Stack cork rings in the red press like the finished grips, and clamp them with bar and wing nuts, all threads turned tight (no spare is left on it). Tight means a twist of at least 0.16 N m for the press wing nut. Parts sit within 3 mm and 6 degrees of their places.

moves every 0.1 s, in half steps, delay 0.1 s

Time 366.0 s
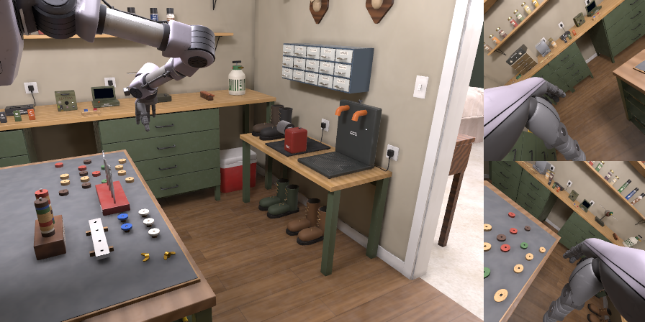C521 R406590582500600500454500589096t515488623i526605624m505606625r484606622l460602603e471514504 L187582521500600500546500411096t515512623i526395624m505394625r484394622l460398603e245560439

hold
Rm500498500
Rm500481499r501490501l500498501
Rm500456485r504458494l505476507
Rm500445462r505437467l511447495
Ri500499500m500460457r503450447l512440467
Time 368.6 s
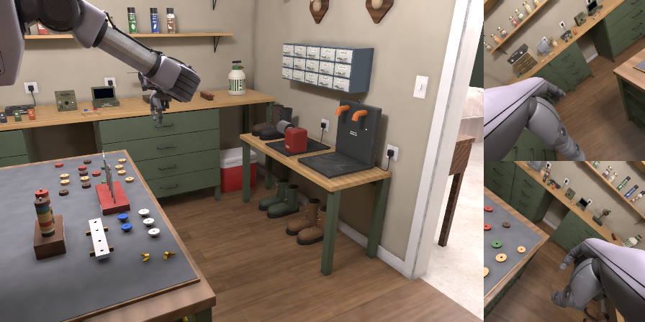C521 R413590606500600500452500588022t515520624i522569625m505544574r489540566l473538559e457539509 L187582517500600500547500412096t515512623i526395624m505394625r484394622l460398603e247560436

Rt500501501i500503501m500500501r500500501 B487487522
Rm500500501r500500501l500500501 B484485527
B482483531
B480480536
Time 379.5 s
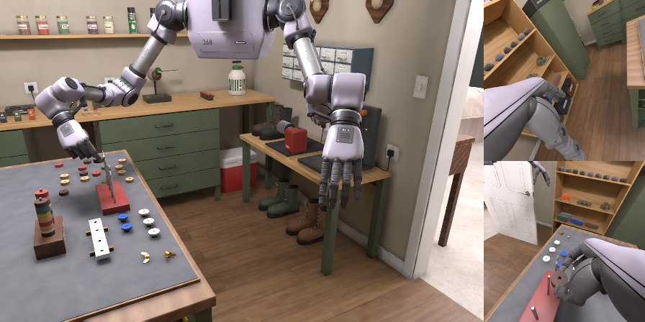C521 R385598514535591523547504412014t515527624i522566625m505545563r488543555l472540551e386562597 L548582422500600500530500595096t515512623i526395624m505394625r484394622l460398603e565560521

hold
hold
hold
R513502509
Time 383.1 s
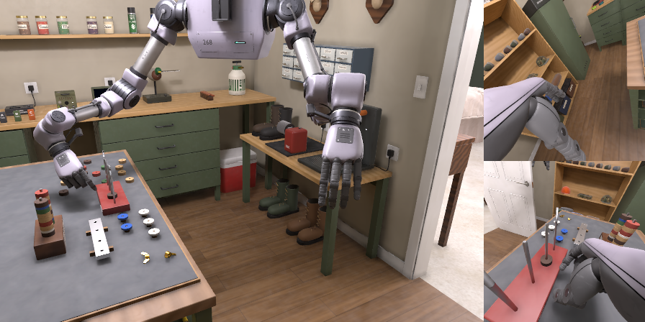C521 R371627527535591524547504412022t514521624i523572626m505544574r489540566l473538559e386562598 L548582422500600500530500595096t515512623i526395624m505394625r484394622l460398603e565560521

R470514594
R470514594
R474514593
R478514595
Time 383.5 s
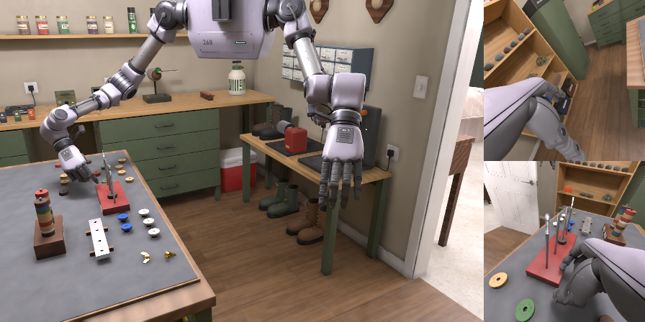C521 R364630547535591523547504412022t514521624i523572626m505543574r489540566l473538559e379556615 L548582422500600500530500595096t515512623i526395624m505394625r484394622l460398603e565560521

R498510581
R524502556
R530500533500498500500
R515502512
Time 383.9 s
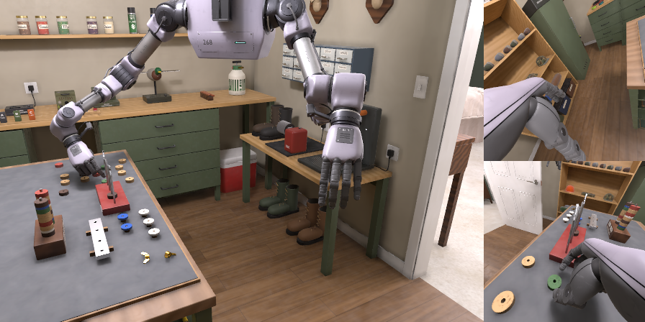C521 R367632561535591524548504412022t514521624i523572626m505543574r489540566l473538559e377550627 L549583422500600500530500595096t515512623i526395624m505394625r484394622l460398603e565560521

hold
R500502498
R500502500
hold
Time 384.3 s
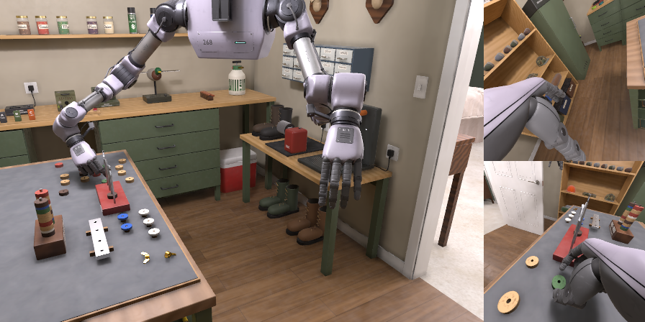C521 R368632561535591524548504412022t514521624i523572626m505543574r489540566l473538559e377550627 L548582422500600500530500595096t515512623i526395624m505394625r484394622l460398603e565560521

hold
R502508496
R505522491
R507530489
R503530494
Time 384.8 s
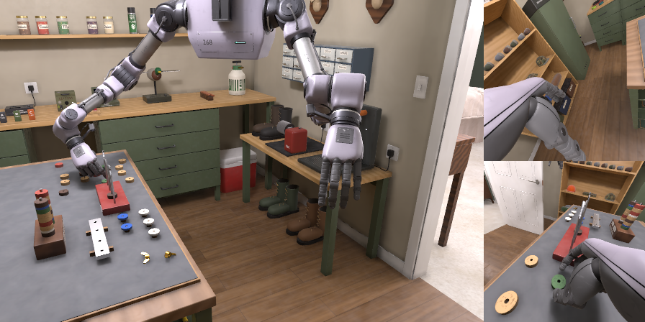C521 R368635560535590524548504412022t514521624i523572626m505543574r489540566l473538559e380554624 L548582422500600500530500595096t515512623i526395624m505394625r484394622l460398603e565560521

R500524498t501503500i500496500
R500514500t501504500i500495500
R500506498t500504500i499495500
Rt500504500i500495500
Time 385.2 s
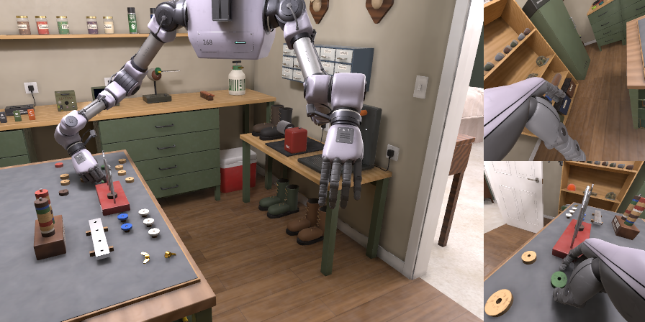C521 R369639559535591524548504412017t515524624i522568626m505543574r489540566l473538559e382556622 L548582422500600500530500595096t515512623i526395624m505394625r484394622l460398603e565560521

R500500500i500495500
Ri500496499
Rt501507498i500493497m500500497r500500498l500500498
R500496500t501511497i499490496r500500497
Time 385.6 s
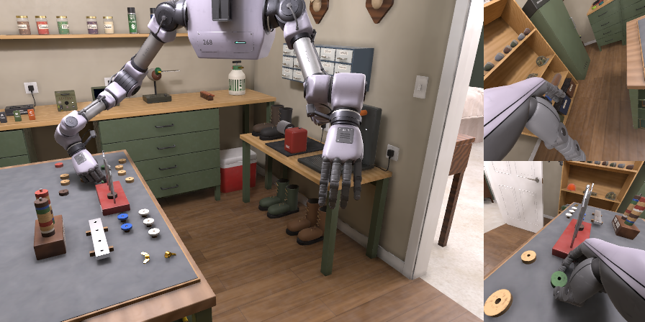C521 R368639559535591524548504412015t515525624i522566625m505543574r489540565l473538559e382556622 L548582422500600500530500595096t515512623i526395624m505394625r484394622l460398603e565560521

R500488500m500500497r500500497l500500497
R485480493t501511498i499490498m500500497r500500497
R464474484m500500497r500500497l500500498
R454460467t502510498m500500497r500500497l500500498
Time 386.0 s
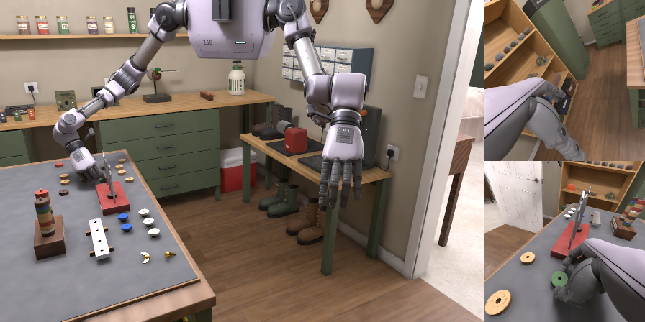C521 R365635557535591524548504412013t514526624i522565625m505543569r489540561l473538556e379554621 L548582422500600500530500595096t515512623i526395624m505394625r484394622l460398603e565560521

R455444450
R480434442m500500497r500501497l500501498
R518430442
R543430445m500500497r500501498l500501498
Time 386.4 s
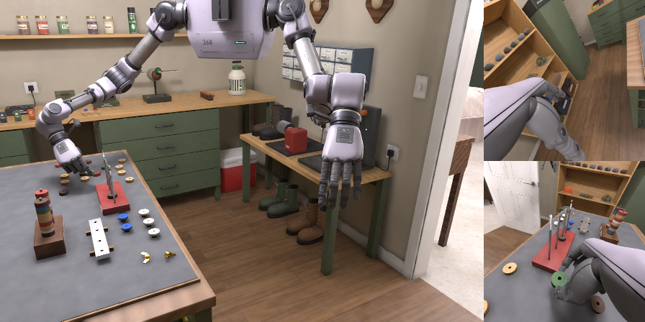C521 R361622545535591524548504412013t514526624i522565626m505543566r488541558l473538553e375552616 L548582422500600500530500595096t515512623i526395624m505394625r484394622l460398603e565560521

R551430446
R553430444m500501498r500501499l500501498
R553430444
R549434449
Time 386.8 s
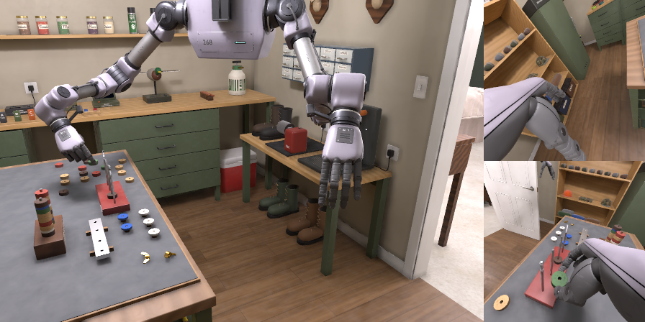C521 R372606534535591524548505412014t514526624i522565626m505544563r488542556l472539551e375551615 L548582422500600500530500595096t515512623i526395624m505394625r484394622l460398603e565560521

R540444458
R525464473
R511488489
R502502498
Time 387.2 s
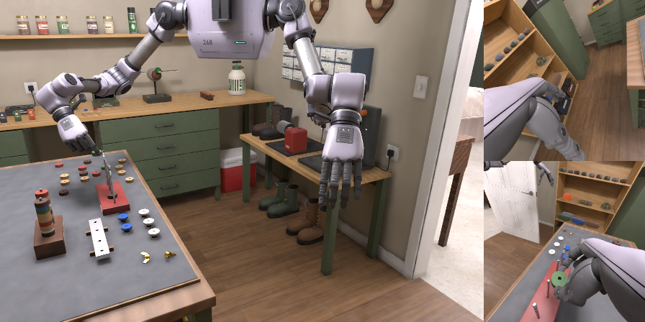C521 R378598527535591524548505412014t514526624i522565626m505544563r488542556l472540551e376553612 L548582422500600500530500595096t515512623i526395624m505394625r484394622l460398603e565560521

hold
hold
R502500502
R513502507
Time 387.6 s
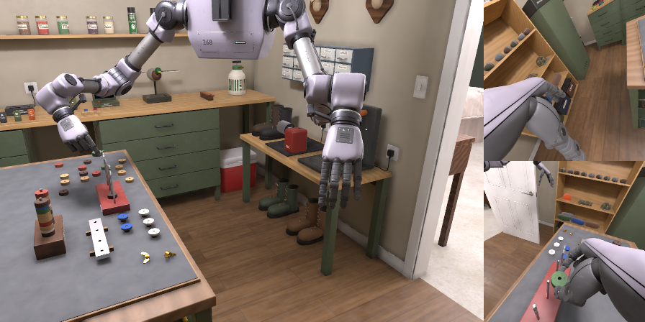C521 R378599528535591524548504412014t514526624i522565626m505544563r488542556l472540551e376553612 L548582422500600500530500595096t515512623i526395624m505394625r484394622l460398603e565560521

R524504514
R524508514t503510498i499489497m500501499r500501499l500501500
R515512510
R509516505
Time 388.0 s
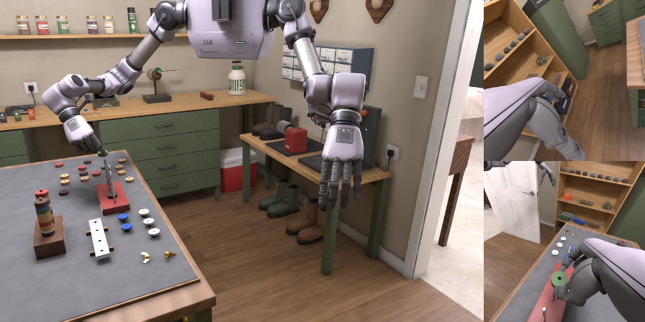C521 R383600530535591524548504412014t515526624i522565626m505545563r488543556l472540551e377554616 L548582422500600500530500595096t515512623i526395624m505394625r484394622l460398603e565560521

R504516502
R500518500
R500522498
R500530498
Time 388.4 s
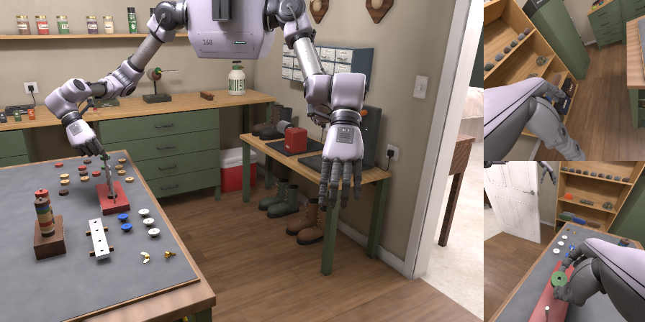C521 R383604530535591524548504412015t515526624i522565626m505545562r488543555l472540551e380556615 L548582422500600500530500595096t515512623i526395624m505394625r484394622l460398603e565560521

R500542500
R500562500
R500578500
R500582502
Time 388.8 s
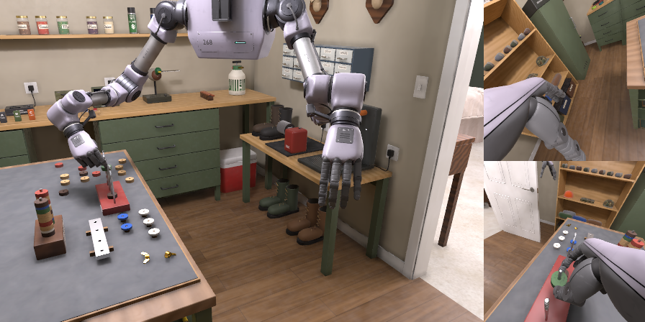C521 R383618530536590524548504412015t516526624i522565626m505545562r488543555l472540551e386562611 L548582422500600500530500595096t515512623i526395624m505394625r484394622l460398603e565560521

R500576500
R500560500
R500542500t501508498i500492498
R498522500t500503499i500497499
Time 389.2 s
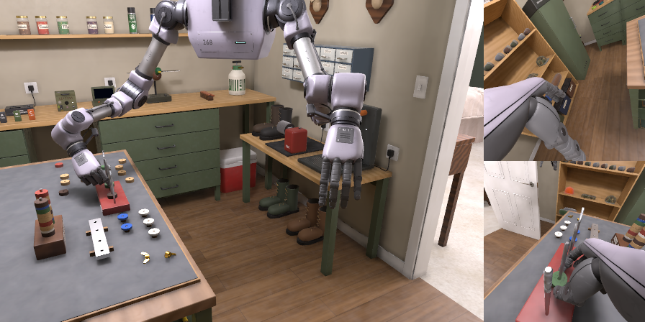C521 R383631530536590524548504412015t516526624i522565626m505545562r488543555l472540551e392566606 L548582422500600500530500595096t515512623i526395624m505394625r484394622l460398603e565560521

R500510500t500499500i500501500
hold
Rt500499500i500501500
Ri500501500
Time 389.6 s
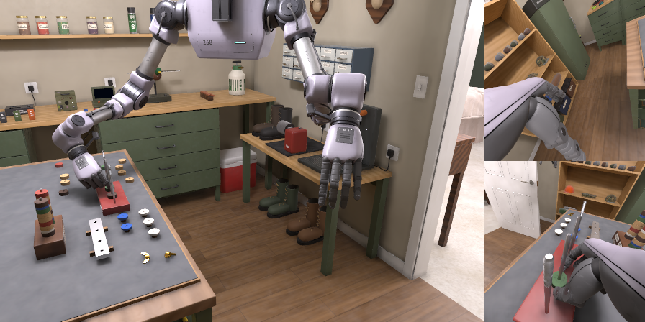C521 R383632530535591524548504412017t515524624i522567626m505545562r488543555l472540551e392566605 L548582422500600500530500595096t515512623i526395624m505394625r484394622l460398603e565560521

Rt500497500i500503500
Rt500496500i500505500m500499503r500499503l500499502
Rt500497500m500499506r500498506l501498505
Rt500499500r500498507l501498506
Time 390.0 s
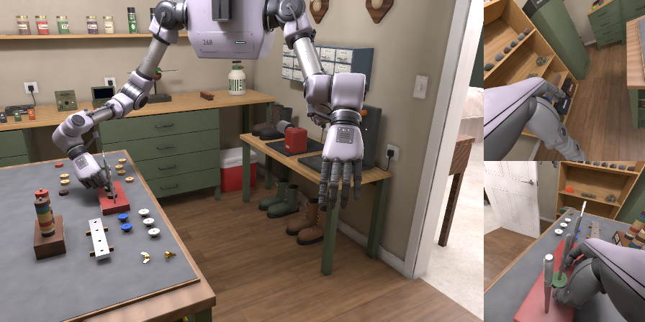C521 R383632530535591524548504412022t515521624i523572626m505544565r488542558l472539553e392566605 L548582422500600500530500595096t515512623i526395624m505394625r484394622l460398603e565560521

R485496493m500500506r500498506l500499505
R462486482m500500505r500499504l500499504
R442476464m500499505r500500503
R434470449
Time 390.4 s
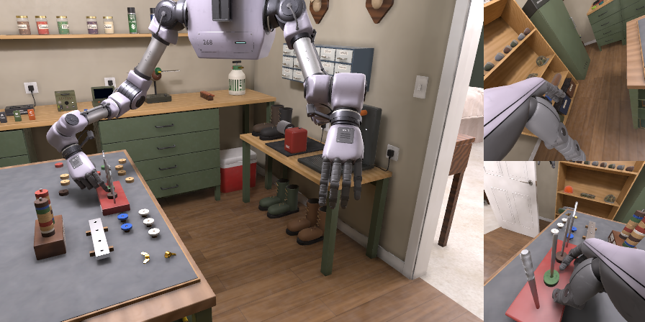C521 R376629526535591524548504412023t515521624i523572626m505544572r489540565l473538559e389564599 L548582422500600500530500595096t515512623i526395624m505394625r484394622l460398603e565560521

R463476433500498500500r500500501
R512486422500494500500
R557498428500492500500
R578504434500492502500
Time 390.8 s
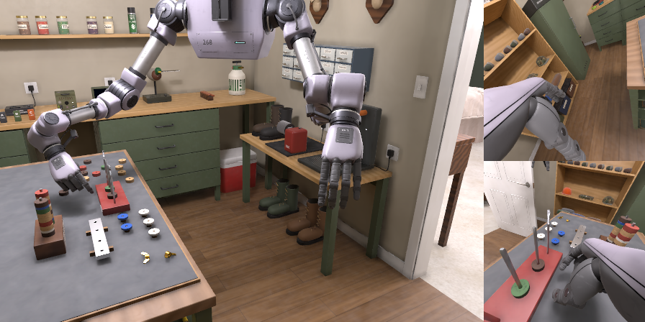C521 R376626511535590525551504414022t515521624i523572626m505543574r489540566l473537559e391563581 L548582422500600500530500595096t515512623i526395624m505394625r484394622l460398603e565560521

R582508441500494502500
R588508439500494500500
R586508441500492500500
R586508439500492500500
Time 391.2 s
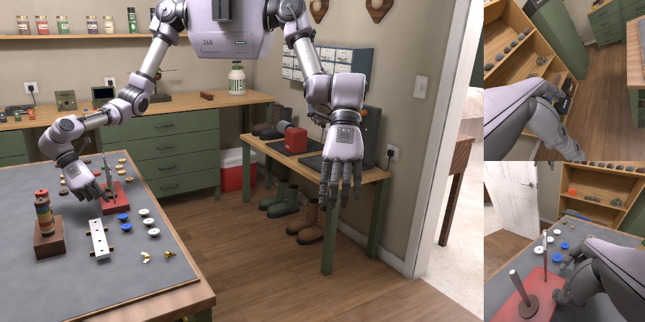C521 R395628498533590527555504417022t515521624i523572626m505543574r489540566l473537559e404565570 L548582422500600500530500595096t515512623i526395624m505394625r484394622l460398603e565560521

R586508439500494500500
R584506441500494500500
R585506445500492500500
R587508449498492500500
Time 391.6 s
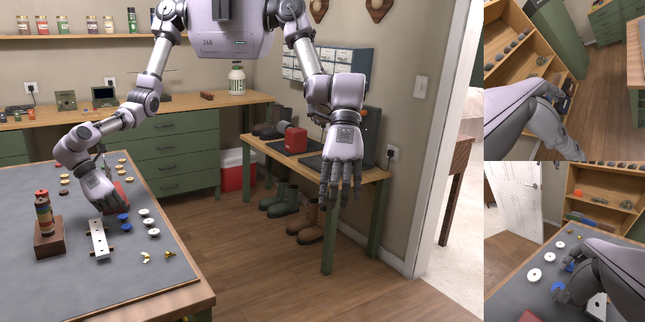C521 R413629485532590529560504420022t515521624i523572626m505543574r489540566l473537559e416563558 L548582422500600500530500595096t515512623i526395624m505394625r484394622l460398603e565560521

R581504471
R567500503500498502500
R544500518
R517502508
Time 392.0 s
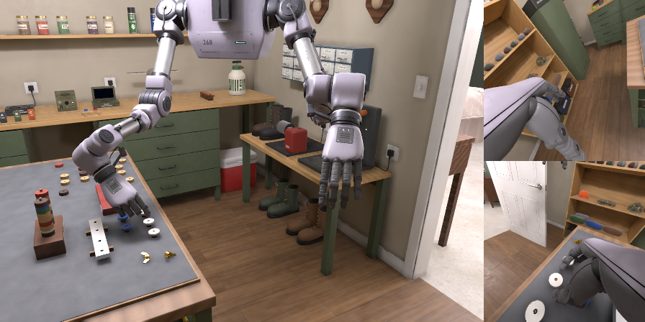C521 R428630483531591529562505421022t515521624i523572626m505543574r489540566l473537559e426565558 L549583422500600500530500595096t515512623i526395624m505394625r484394622l460398603e565560521

R502504500
hold
R500500500
hold
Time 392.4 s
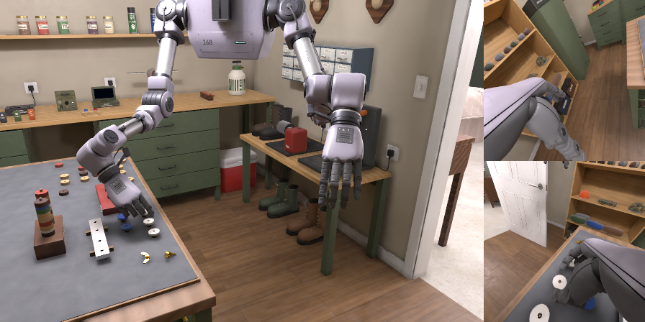C521 R428630483531591529562505421022t515521624i523572626m505543574r489540566l473537559e427565558 L548582422500600500530500595096t515512623i526395624m505394625r484394622l460398603e565560521

hold
R502508498
R505522491
R507530491
R505530493i500499500
